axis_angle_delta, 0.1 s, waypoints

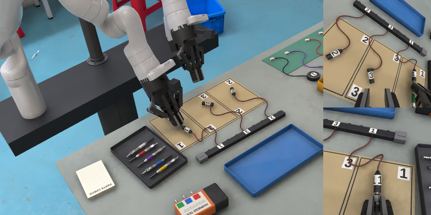R 545 -44 36, 53 8 -84, 15 -99 0, 8. L 488 89 95, 57 -17 -81, 31 -86 39, 22. Camera 1265 -492 794, -67 38 -64, 58 80 -14

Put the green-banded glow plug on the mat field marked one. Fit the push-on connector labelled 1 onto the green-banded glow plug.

right position: 0.0 -0.1 -0.4; rotation: 0.75 -0.42 0.51 0.2; gripper: 0.0
left position: 0.1 0.1 -0.2; rotation: 0.74 0.41 0.54 0.4
